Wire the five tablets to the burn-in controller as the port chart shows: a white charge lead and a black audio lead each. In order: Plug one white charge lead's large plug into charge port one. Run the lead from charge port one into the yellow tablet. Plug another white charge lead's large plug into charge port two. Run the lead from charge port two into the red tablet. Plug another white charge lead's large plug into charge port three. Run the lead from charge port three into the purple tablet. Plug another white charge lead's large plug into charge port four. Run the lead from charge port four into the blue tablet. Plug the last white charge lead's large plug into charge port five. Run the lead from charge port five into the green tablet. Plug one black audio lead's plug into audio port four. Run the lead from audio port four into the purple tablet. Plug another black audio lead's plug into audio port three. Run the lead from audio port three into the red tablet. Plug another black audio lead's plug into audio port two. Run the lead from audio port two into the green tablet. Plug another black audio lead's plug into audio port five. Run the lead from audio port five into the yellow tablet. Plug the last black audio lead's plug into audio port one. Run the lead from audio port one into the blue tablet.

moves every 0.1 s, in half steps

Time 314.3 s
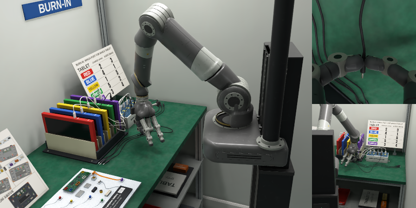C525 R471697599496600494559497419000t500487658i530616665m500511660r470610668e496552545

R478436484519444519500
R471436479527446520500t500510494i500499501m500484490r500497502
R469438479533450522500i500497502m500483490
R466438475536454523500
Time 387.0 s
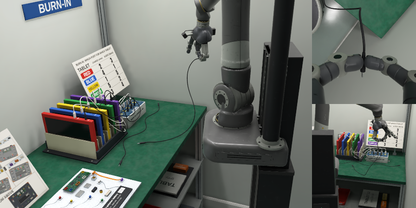C525 R544621645495597525483474595000t500487658i530596676m500510661r470608670e562524535

R404548532533536520500
R414548529533530522500
R421544525533524522500
R433540523529518521500
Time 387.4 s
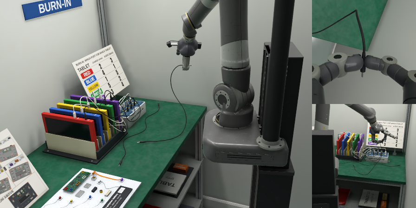C525 R525631652489587548509453588000t500487658i530596676m500510661r470608670e559524536

R444534521522512521500
R455528520519508517500
R460526518520508515500
R453530520521506520500
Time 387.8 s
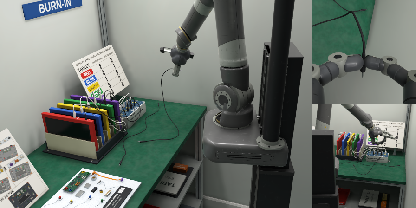C525 R515637657483577561522443579000t500487658i530596676m500510661r470608670e555525540

R438540525522502527500
R431546533525500530500
R432546536523496531500e424528560
R437546535520492534500e434536574
